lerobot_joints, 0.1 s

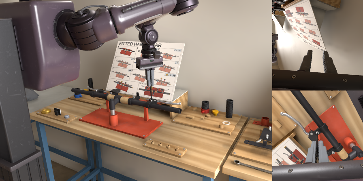R joints 115 48 -117 113 -75 11 95, 461 -211 205, 0 0 -100, -84 54 0, 4. L joints 78 92 -116 104 25 42 74, 516 311 251, 61 -79 -8, 79 61 0, 25. Torso joints 807. Base. Camera -479 -784 545, 78 54 -32, 55 -83 -5
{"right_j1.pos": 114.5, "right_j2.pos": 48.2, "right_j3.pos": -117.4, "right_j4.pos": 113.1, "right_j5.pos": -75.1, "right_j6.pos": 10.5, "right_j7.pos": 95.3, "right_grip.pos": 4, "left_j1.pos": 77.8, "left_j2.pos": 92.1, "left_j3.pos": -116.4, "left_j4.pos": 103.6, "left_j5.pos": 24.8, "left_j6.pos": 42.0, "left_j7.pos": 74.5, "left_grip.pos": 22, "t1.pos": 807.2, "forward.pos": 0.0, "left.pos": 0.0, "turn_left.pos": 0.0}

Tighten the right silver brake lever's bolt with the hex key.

{"right_j1.pos": 115.3, "right_j2.pos": 47.8, "right_j3.pos": -118.7, "right_j4.pos": 112.6, "right_j5.pos": -74.3, "right_j6.pos": 10.9, "right_j7.pos": 123.9, "right_grip.pos": 0, "left_j1.pos": 77.8, "left_j2.pos": 92.1, "left_j3.pos": -116.4, "left_j4.pos": 103.6, "left_j5.pos": 24.8, "left_j6.pos": 42.0, "left_j7.pos": 74.5, "left_grip.pos": 22, "t1.pos": 807.1, "forward.pos": 0.0, "left.pos": 0.0, "turn_left.pos": 0.0}
